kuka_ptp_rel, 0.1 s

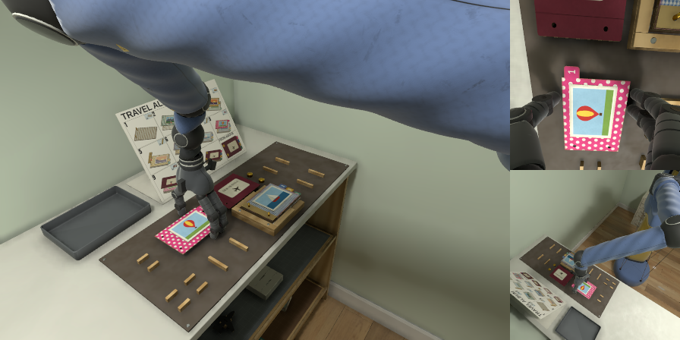R joints 100 1 126 91 54 10 18, 713 -622 22, -1 1 -100, -94 35 1, 118, tips 0 -71 176, 15 69 178, -15 69 178. Torso joints 746. Base. Camera 358 16 633, 24 -81 -53, -96 -29 0

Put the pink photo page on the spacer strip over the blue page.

GRIP(109.8)
SET_thumb({thumb_x 0.0, thumb_y 2.4, thumb_z 0.0})
SET_index({index_x 0.0, index_y -2.7, index_z 0.0})
SET_middle({middle_x 0.0, middle_y -2.4, middle_z 0.0})
